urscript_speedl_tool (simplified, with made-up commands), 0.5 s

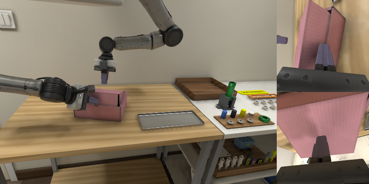R -150 292 747, -3 94 -34, 100 1 -7, 0. L -173 336 616, 61 53 59, -4 76 -65, 0. Base. Camera 1239, 2 41 91, 100 -5 0

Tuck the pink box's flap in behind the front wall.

right: speedl(in_tool([-0.063, 0.000, 0.067, 0.00, 0.00, 0.00]), a=5)
right: rq_move(254)
left: speedl(in_tool([0.006, 0.004, -0.008, 0.00, 0.00, 0.00]), a=5)
left: rq_move(254)
set_base([0.000, 0.000, 0.000])
